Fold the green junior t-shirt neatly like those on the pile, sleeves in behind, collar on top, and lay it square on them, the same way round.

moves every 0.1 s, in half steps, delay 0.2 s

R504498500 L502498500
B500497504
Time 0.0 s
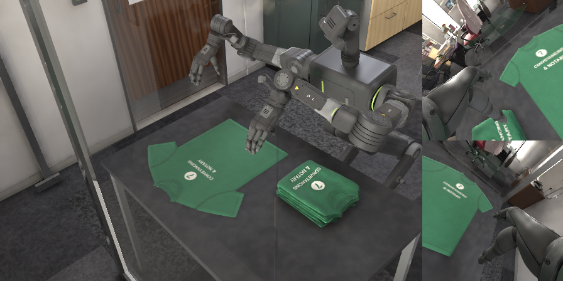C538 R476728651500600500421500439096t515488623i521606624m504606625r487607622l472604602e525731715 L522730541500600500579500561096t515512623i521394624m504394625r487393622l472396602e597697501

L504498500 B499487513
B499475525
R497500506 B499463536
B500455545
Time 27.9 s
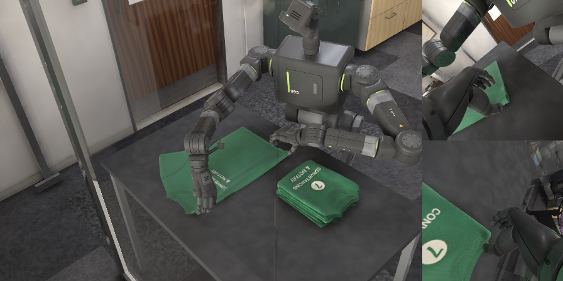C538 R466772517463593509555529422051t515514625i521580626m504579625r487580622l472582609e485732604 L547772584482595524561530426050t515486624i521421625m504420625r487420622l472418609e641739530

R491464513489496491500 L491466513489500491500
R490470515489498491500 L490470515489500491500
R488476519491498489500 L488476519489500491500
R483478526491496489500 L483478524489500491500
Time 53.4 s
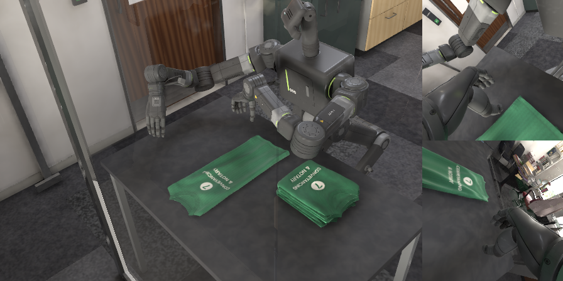C538 R428754600490599497502498400057t515511624i521583625m504583625r487584621l472585609e469746678 L514754613500600500536500407057t515489625i521417625m504417625r487416622l472414609e560723525

R544500483500520496500 L495500438500528500500
R544500483500520496500 L497500438500530500500
R546502483500522496500 L497498436500532500500
R550502480500524496500 L495500434500532500500
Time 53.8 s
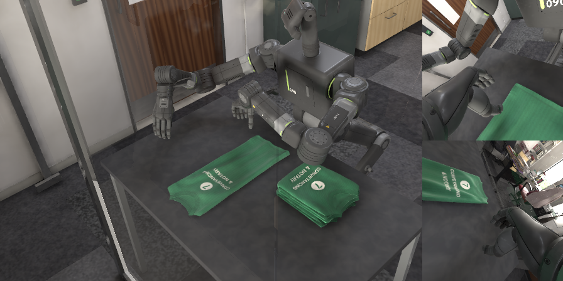C538 R436755597493600498489498401058t515511624i521583625m504583625r487584621l472585609e470749679 L513755601500600500519500402058t515490625i521417625m504417625r487416622l472414609e565727521

R552504478502524496500 L495500434500532500500
R552504478502524496500 L495500434500534500500
R552504480500524496500 L493500436498536502500e498496500
R552506480499524494500 L491502439498536502500e494494503
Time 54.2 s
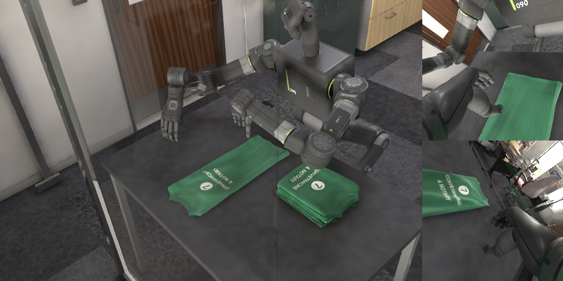C538 R445756593495600499475498403058t515511624i521583625m504583625r487584621l472585609e471752678 L512755590500600501499501400058t515490625i521417625m504417625r487416622l472414609e566729521

R552506480499524494500 L491502441500534500500
R550506478500524496500 L492502445500534500500
R552508478500524498500 L492504447500534500500
R552512480500524498500 L492506449498532500500
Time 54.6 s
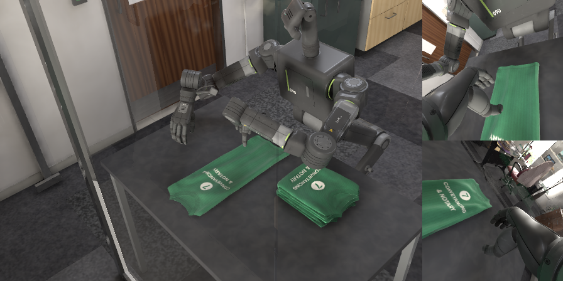C538 R456757589499600500456499410058t515511624i521583625m504583625r487584621l472585609e472755673 L510756576500600501472501404058t515490625i521417625m504417625r487416622l472414609e565729521

R552514480500522498500 L491514451498528500500e487486509
R548520481500520498500 L491522455498526500500e490478505
R546524481500518500500 L491528459498526500500e490476505
R544528483502518500500 L492532463500524500500e489482507
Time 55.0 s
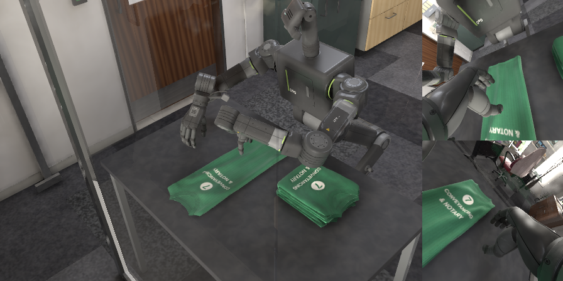C538 R466760585500600499443500418058t515511624i521583625m504583625r487584621l472585609e475758668 L508758565500600501452501412058t515490625i521417625m504417625r487416622l472414609e563726523

R542526483502518500500 L490532465500522500500e487484509
R542528483500516500500 L492534467500522500500e485486512
R539530486500516500500 L493536471498522500500e485488512
R535526486500514500500 L493534475498520502500e485486512
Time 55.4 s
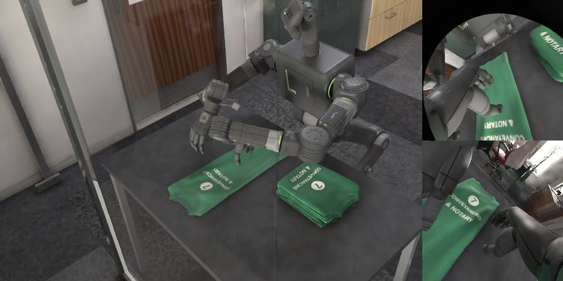C538 R474765581500600500434500425058t515511624i521583625m504583625r487584621l472585609e477761664 L506764558500600501440501420058t515490625i521417625m504417625r487416622l472414609e561724524

R533526486500512500500 L494532479498518502500e483488512
R527522489500512500500 L494526481500514500500e483488514
R517514494 L497516490500508500500e489494509
R508502499
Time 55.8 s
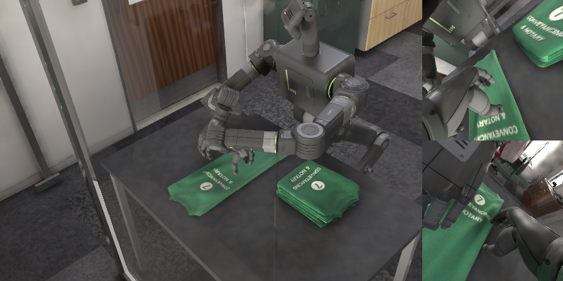C538 R481772578500600500426500433058t515511624i521583625m504583625r487584621l472585609e481765659 L504772552500600500428500430058t515490625i521417625m504417625r487416622l472414609e558721526

hold
hold
hold
hold
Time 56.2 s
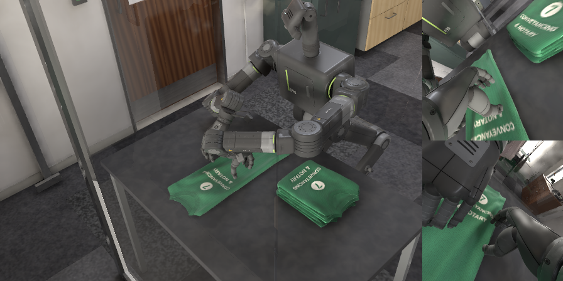C538 R483773577500600500424500435058t515511624i521583625m504583625r487584621l472585609e482766658 L504773551500600500427500432058t515490625i521417625m504417625r487416622l472414609e558720527

hold
R498498502 L500498502
hold
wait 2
Re494494503
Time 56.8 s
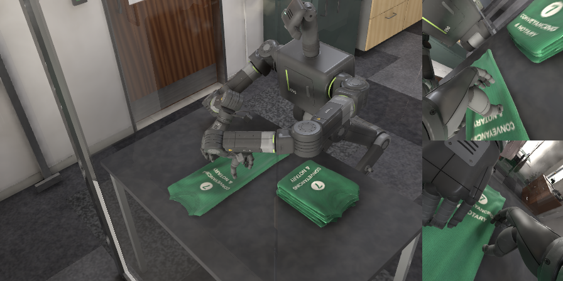C538 R482773578500600500424500435058t515511624i521583625m504583625r487584621l472585609e482766658 L504773551500600500427500432058t515490625i521417625m504417625r487416622l472414609e558720527

Re477472511
Re462446520
Re456430523
Re458424523
Re464422518
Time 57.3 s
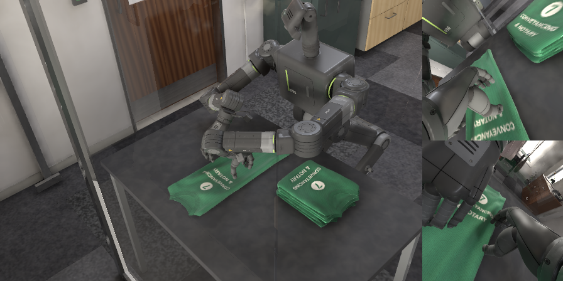C538 R482773578500600500424500435058t515511624i521583625m504583625r487584621l472585609e475757661 L504773551500600500427500432058t515490625i521417625m504417625r487416622l472414609e558720527

Re468418516
Re473416513
Re479418510
Re487434505
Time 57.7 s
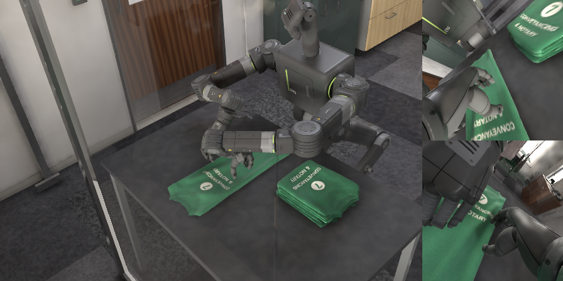C538 R482773578500600500424500435058t515511624i521583625m504583625r487584621l472585609e470745664 L504773551500600500427500432058t515490625i521417625m504417625r487416622l472414609e558720527

hold
hold
hold
R502502502 L502502500500502500500
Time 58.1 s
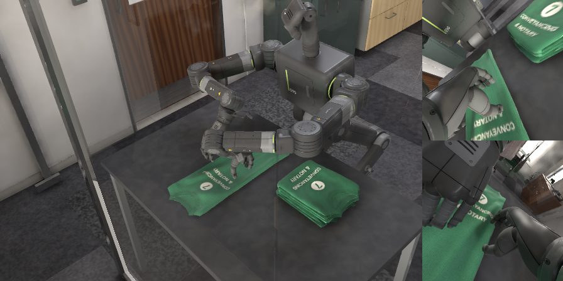C538 R482773578500600500424500435058t515511624i521583625m504583625r487584621l472585609e467732665 L504773551500600500427500432058t515490625i521417625m504417625r487416622l472414609e558721527

R502508502 L502508502
R502514502 L502514502
R502516500500502502500 L502516502
R502518500 L502518500498500502500
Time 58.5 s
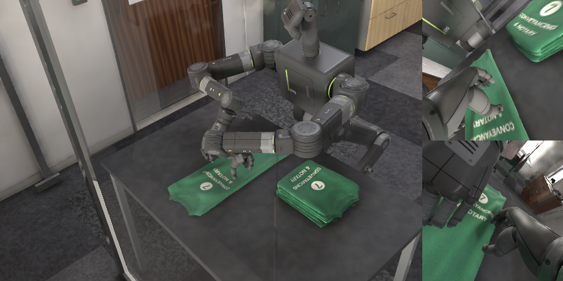C538 R482775578500600500424500435058t515511624i521583625m504583625r487584621l472585609e467733666 L504775551500600500426500433058t515490625i521417625m504417625r487416622l472414609e557721527

R502518502 L502518500
R502520502498500500500 L502520502
R502520502 L502520502500502500500
R502518502e502506500 L502518502
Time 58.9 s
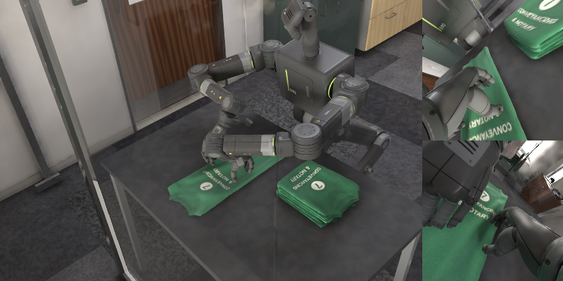C538 R482779578500600500424500435058t515511624i521583625m504583625r487584621l472585609e468736666 L504779551499600500426499433058t515490625i521417625m504417625r487416622l472414609e558724527

R500516502500502502500e502502498 L502516502
R500514500 L502514502
R502512500 L502512502
R502506500
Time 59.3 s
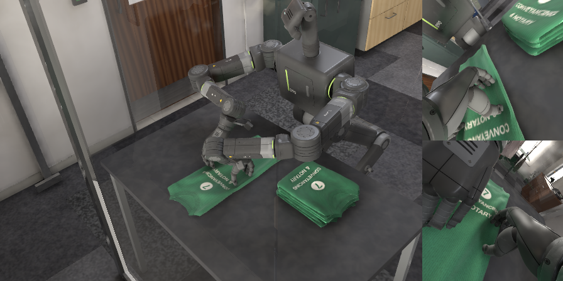C538 R482783578499600500423499436058t515511624i521583625m504583625r487584621l472585609e468737666 L504783551499600500426499433058t515490625i521417625m504417625r487416622l472414609e557725527

L502504500
hold
Lm500499501
hold
Li500500501m500498501
R502504502498500500500t501499500 L502504500502500498500
L500506500502500496500
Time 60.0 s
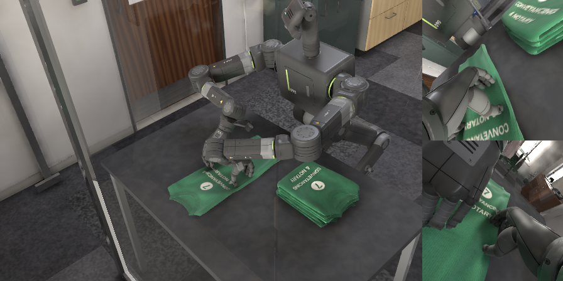C538 R482783578499600500423499436058t514510624i521583625m504583625r487584621l472585609e468738666 L504783551500600500425500433058t515490624i521417625m504417625r487416622l472414609e557726527

hold
Ri499500500
Lm500498500
Rt502500500
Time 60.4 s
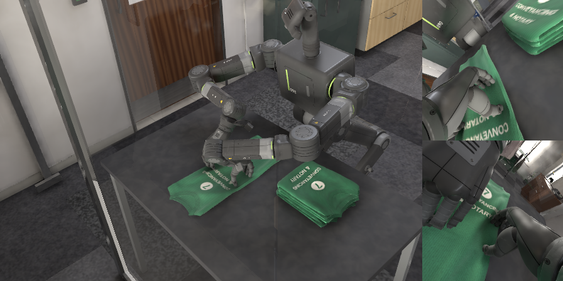C538 R482783578499600499423498436058t514510624i521583625m504583625r487584621l472585609e468738666 L504783551501600501426502433058t515490624i521417626m504417626r487416622l472414609e556726528

Rt501503500i500497500m500498500r500497500l500497500 Lt500497500i500501500m500502500r500503500l500502500
Rt501505500i501495500m500495500r500495500l500495500 Lt500495500i500503499m500505500r500505500l500505500
Rt501505500r500495500l500495500 Lr500505500
Rt501505500i500495500m500495500r500495500l500495500 Lt500495500i500504500m500505500r500505500l500504500
Rt500505500i500495500m500495500r500495500l500495500 Lt500495500i500505500m500505500r500505500l500504500
Rt500505500i500495500m500495500r500495500l500495500 Li500505500m500505500r500505500l500504500
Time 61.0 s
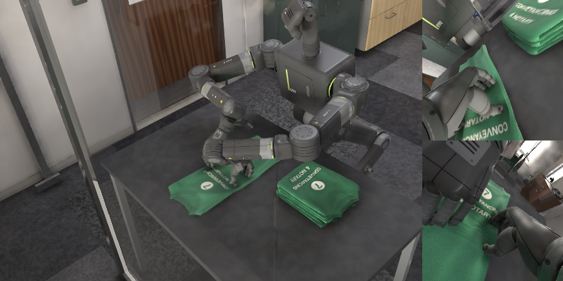C538 R482784578499600499423498436052t515513624i521579625m504579625r487579621l472580609e468738666 L504783551501600501426501433053t515488624i521419625m504420625r487421622l472419609e556726528

Ri500495500m500495500r500495500l500495500 Lt500495500i500505500m500505500r500505500l500504500
Rt500505500i500495500m500495500r500495500l500495500 Lt500495500i500505500m500505500r500506500l500504500
Ri500495500m500495500r500496500l501495500 Lt500495500i500505500m500505500r500506500l500504500
Rt500505500i500495500m500495500r500496500l501495500 Lt500495500i500505500m500505500r500506500l500505500
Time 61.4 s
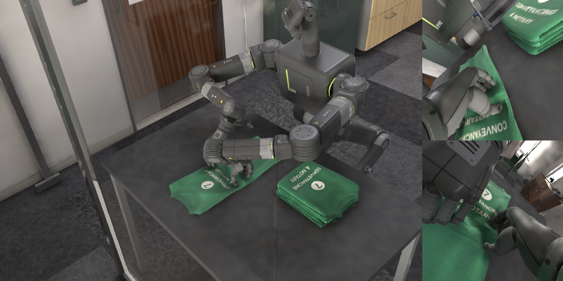C538 R483783578499600499423498436042t515516624i521573625m504572625r487571621l472573609e468738666 L504783551501600501426501433045t515486624i521426625m504427625r487428622l472425609e556726528

Rt501505500i500495500m500496500r500496500l500495500 Lt501494500i500505500m500505500r500506500l500505500
Rt501505500i500495500m500496500r500496500l500495500 Li500505500m500505500r500506500l500505500
Rt500505500i500495500m500496500r500496500l500495500 Lt501494500i500505500m500505500r500506500l500505500
Rt500505500i500494500m500496500r500496500l500495500 Lt500494500i500505500m500505500r500506500l500505500
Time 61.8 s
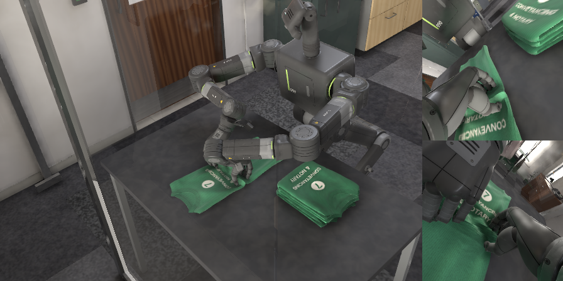C538 R483783578499600499423498436034t515519624i521568626m504567625r487567621l472567609e468738666 L504783551501600501426501433037t514483625i521431625m504432625r487435622l472430609e556726528

Rt500506500i500494500m500496500r500496500l500495500 Lt500493500i500505500m500505500r500506500l500506500
Rt500506500i500494500m500496500r500496500l500495500 Lt500493500i500505500m500505500r500506500l500506500
Rt500506500i500493499m500496500r500496500l500495500 Lt501493500i500505500m500505500r500506499l500506500
Rt500506500i500493499m500496500r500496500l500495500 Lt501492500i500505500m500505500r500506499l500506500
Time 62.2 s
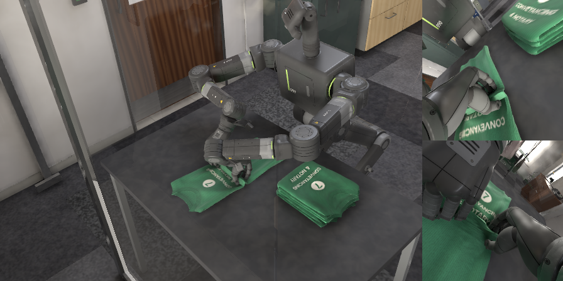C538 R482783578499600498423498436024t515524624i521563626m504562625r487562621l472560609e468738666 L504783551501600501426501433026t514478625i521437625m504438625r487443622l472437609e556726528

Rt500506500i500494500m500496501r500496500l500495500 Lt501492499i500505500m500505500r500506500l501506500
Rt500507500i500495500m500496501r500495500l500495500 Lt501492499i500505500m500505500r500505500l501506500
Rt500507500i500494500m500495500r500495500l500495500 Lt500492500i500506500m500505500r500504500l500506500
Rt500508500i500493499m500494500r500495500l501496500 Li500506500m500505500l500505500
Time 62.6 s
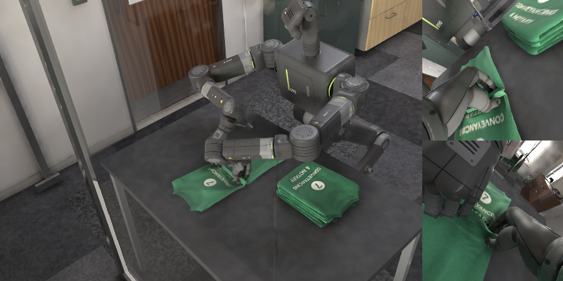C538 R482783578499600498423498436013t515529625i521556626m504557626r487557621l472554609e468738666 L504783551501600501426501433013t515472625i521443626m504444625r487449622l472445610e556726528

Rt500509499i499492498m500494499r500495500 Lt500498500i500507499m500505500
Rt500504499m500494499r500495500 Li500508498m500506500
Rt501508498i499496499m500498499r500496500 Lt501493499i500504499m500502499
Rt502520494i499490496m500495497 Lt502480495i499508497m501504498
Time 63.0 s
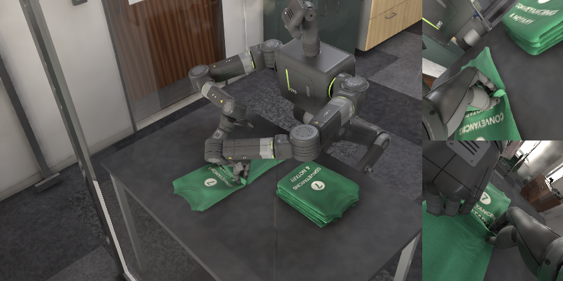C538 R483783578499600498423498436006t514531626i521553626m504552626r487549622l473549609e468738666 L504783552501600501425501433008t514471625i521448626m504449626r487452622l472451610e556726528

Rt503532488i498483493m501492496 Lt503468489i498514494m501507496
Rt505539482i498479490m501490494 Lt505460483i498520491m501510495
hold
Rt505537483
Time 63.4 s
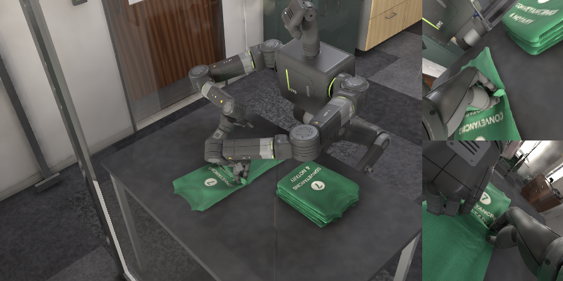C538 R483783578499600498423498436003t514534625i521553626m504553626r487547622l473549609e468738666 L504783551501600501425501433004t514468625i520449626m504448626r487451623l472451610e556726528

Rm501489495 Lm501511495
Lt505462483
Lm500511494
hold
Li499521490
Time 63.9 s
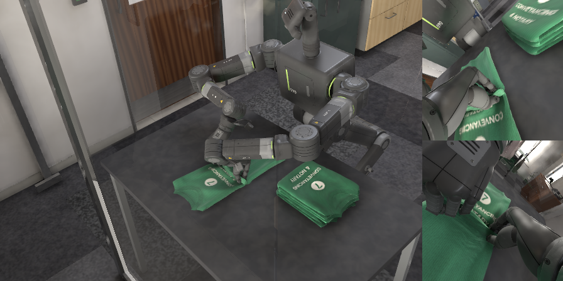C538 R482783578499600498423498436003t514535625i521553626m505553626r487547622l473549609e468738666 L504783551501600501425501433004t514468625i520449626m504448626r487451623l472451610e556726528

hold
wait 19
R502496502502500500500 L502498502
R500486502 L504488502
R500476502502500498500 L504478500500500502500e502482496
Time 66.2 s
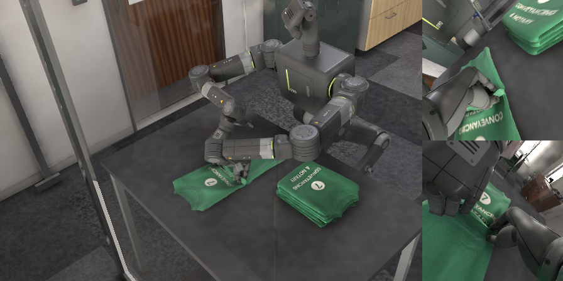C538 R482783578499600498423498436003t514535625i521553626m505553626r487547622l473549609e468738666 L504783551501600501426501433004t513468625i521449626m502449626r487451623l472451610e556726528

R502468502 L504468500
R502464502 L502464502498500502500
R502464502502500500500 L502462502
R500462502 L502462502
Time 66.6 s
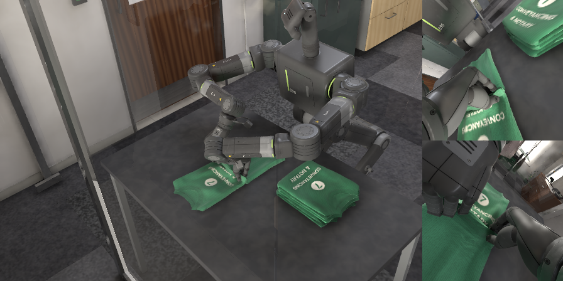C538 R482779578500600499423499436003t514535625i521553626m505554627r487547622l473549609e467735666 L504779551500600501425501433004t514467625i521448626m502449626r487451623l472451610e557722527

R502460500 L502460500
R502458500 L502458500
R502456502 L502456500
R500456502e498472498 L502456500e498468504
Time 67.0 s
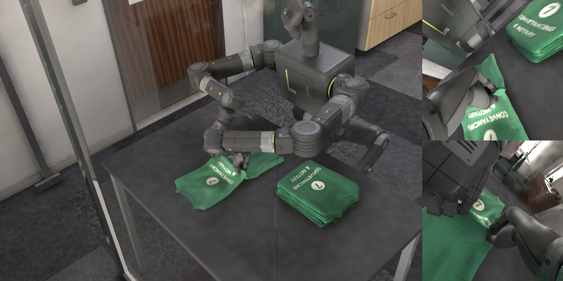C538 R482771578500600500423500436003t514535625i521553626m505554627r487547622l473549609e467731665 L504771551500600500425500433004t514467625i521448626m502449626r487451623l472451610e558719527

R502458502 L502458502e497456506
R500458500 L502458502
R502460502 L502460502
R500460500 L502460500
